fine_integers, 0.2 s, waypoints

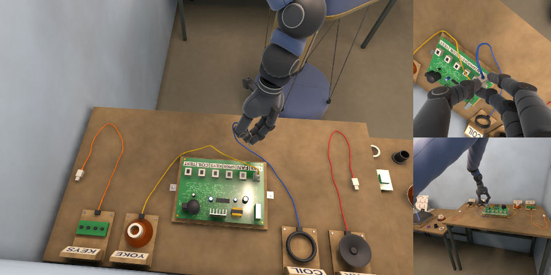R 505 -805 165, 11 -20 -97, 3 98 -20, 0, tips 0 -12 174, 15 19 179, -15 -5 173. Base. Camera 770 -1082 855, -42 21 -89, 48 88 -2
50532,-80527,16500,217,30173,-3079,0,0,-1206,17401,1517,1873,17883,-1517,-452,17289,0,0,0

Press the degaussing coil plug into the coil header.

48571,-85125,16701,-1896,31781,-3562,0,0,2048,15360,1517,-1568,16241,-1517,-2259,16148,-2,-3,3
